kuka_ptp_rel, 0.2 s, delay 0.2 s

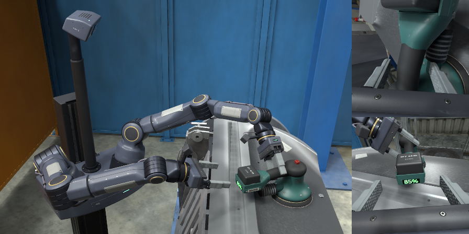R joints 7 73 81 62 123 -35 -26, 657 157 1248, 39 88 -27, 92 -40 1, 100. L joints 36 53 66 43 -48 58 62, 743 357 1209, 71 -30 -64, -59 25 -77, 66. Torso joints 591. Camera 1346 -565 1963, -70 55 -45, 62 78 -1

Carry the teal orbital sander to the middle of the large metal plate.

R: PTP_REL {A1 -0.02, A2 0.04, A3 0.02, A4 -0.09, A5 0.03, A6 -0.05, A7 -0.07}
L: PTP_REL {A1 2.65, A2 -4.36, A3 1.47, A4 1.07, A5 2.74, A6 3.11, A7 -0.17}
